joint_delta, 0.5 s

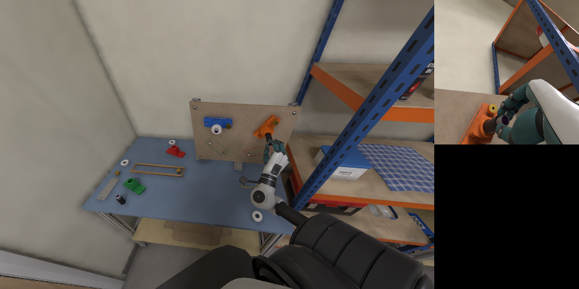R joints -28 41 106 -91 -79 151, 345 -467 1136, 82 -57 2, -30 -40 87, 11, tips 15 32 124, 24 56 125, 6 58 125, -10 43 56, -22 42 51. Torso joints 434. Base. Head -30 42. Camera 63 -47 1544, 64 -37 -67, -50 -87 0

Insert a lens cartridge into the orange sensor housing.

R520504482506511504489t502519494i498490496m500490495r500500501l500500500 B500500500
